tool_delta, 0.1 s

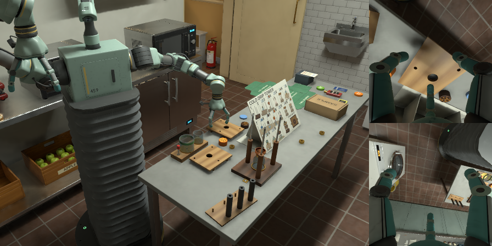R -467 394 930, 0 100 0, 87 0 50, 142, tips 0 -82 147, 71 41 147, -71 41 147. L 184 937 1609, 1 100 -4, -40 4 92, 100, tips 0 58 147, 50 -29 147, -51 -29 147. Base. Camera 1001, 0 51 86, 100 1 0

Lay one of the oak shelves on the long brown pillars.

R499500500500500500500 L499505519500500500501t500500501i500501500m500500500 B500500500
